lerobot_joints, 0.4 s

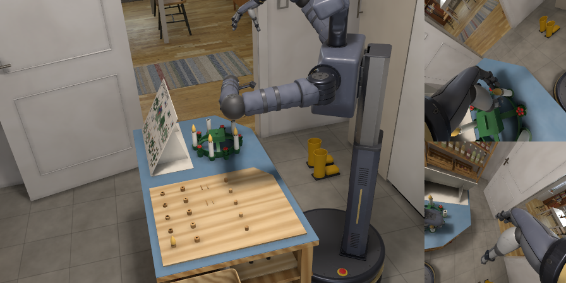R joints 125 45 -81 107 -89 97 -118, 481 -166 481, 0 0 -100, 100 0 0, 96, tips 15 -12 123, 21 106 124, 4 106 125, -13 107 122, -28 104 102. L joints 86 34 -98 105 76 -54 17, 496 38 123, -8 13 -99, -52 84 15, 26, tips 15 -26 124, 24 -68 125, 7 -67 125, -10 -40 66, -21 -39 59. Torso joints 743. Base. Camera -154 1746 1161, 35 -77 -54, -93 -36 -8
{"right_j1.pos": 124.8, "right_j2.pos": 45.0, "right_j3.pos": -81.4, "right_j4.pos": 107.2, "right_j5.pos": -89.3, "right_j6.pos": 97.2, "right_j7.pos": -117.8, "right_grip.pos": 100, "right_thumb_x.pos": 14.9, "right_thumb_y.pos": -12.0, "right_thumb_z.pos": 123.1, "right_index_x.pos": 21.1, "right_index_y.pos": 105.6, "right_index_z.pos": 124.2, "right_middle_x.pos": 4.0, "right_middle_y.pos": 106.3, "right_middle_z.pos": 125.3, "right_ring_x.pos": -12.5, "right_ring_y.pos": 106.7, "right_ring_z.pos": 121.6, "right_little_x.pos": -28.1, "right_little_y.pos": 104.4, "right_little_z.pos": 102.2, "left_j1.pos": 86.1, "left_j2.pos": 33.9, "left_j3.pos": -97.9, "left_j4.pos": 105.0, "left_j5.pos": 76.1, "left_j6.pos": -53.9, "left_j7.pos": 16.7, "left_grip.pos": 27, "left_thumb_x.pos": 14.9, "left_thumb_y.pos": -26.2, "left_thumb_z.pos": 124.5, "left_index_x.pos": 23.7, "left_index_y.pos": -67.8, "left_index_z.pos": 125.5, "left_middle_x.pos": 6.7, "left_middle_y.pos": -67.4, "left_middle_z.pos": 125.1, "left_ring_x.pos": -9.8, "left_ring_y.pos": -40.2, "left_ring_z.pos": 66.1, "left_little_x.pos": -21.2, "left_little_y.pos": -38.8, "left_little_z.pos": 59.4, "t1.pos": 743.3, "forward.pos": 0.0, "left.pos": 0.0, "turn_left.pos": 0.0}

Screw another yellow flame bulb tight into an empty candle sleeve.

{"right_j1.pos": 124.8, "right_j2.pos": 45.0, "right_j3.pos": -81.4, "right_j4.pos": 107.2, "right_j5.pos": -89.4, "right_j6.pos": 97.2, "right_j7.pos": -117.8, "right_grip.pos": 100, "right_thumb_x.pos": 14.9, "right_thumb_y.pos": -12.0, "right_thumb_z.pos": 123.1, "right_index_x.pos": 21.1, "right_index_y.pos": 105.6, "right_index_z.pos": 124.3, "right_middle_x.pos": 3.9, "right_middle_y.pos": 106.3, "right_middle_z.pos": 125.3, "right_ring_x.pos": -12.6, "right_ring_y.pos": 106.7, "right_ring_z.pos": 121.6, "right_little_x.pos": -28.1, "right_little_y.pos": 104.3, "right_little_z.pos": 102.2, "left_j1.pos": 86.1, "left_j2.pos": 27.5, "left_j3.pos": -96.6, "left_j4.pos": 105.1, "left_j5.pos": 64.5, "left_j6.pos": -74.7, "left_j7.pos": 69.8, "left_grip.pos": 27, "left_thumb_x.pos": 14.7, "left_thumb_y.pos": -26.3, "left_thumb_z.pos": 124.5, "left_index_x.pos": 23.7, "left_index_y.pos": -67.8, "left_index_z.pos": 125.5, "left_middle_x.pos": 6.6, "left_middle_y.pos": -67.3, "left_middle_z.pos": 125.1, "left_ring_x.pos": -9.9, "left_ring_y.pos": -40.3, "left_ring_z.pos": 65.7, "left_little_x.pos": -20.9, "left_little_y.pos": -38.9, "left_little_z.pos": 59.5, "t1.pos": 743.3, "forward.pos": -0.2, "left.pos": 0.0, "turn_left.pos": 0.0}
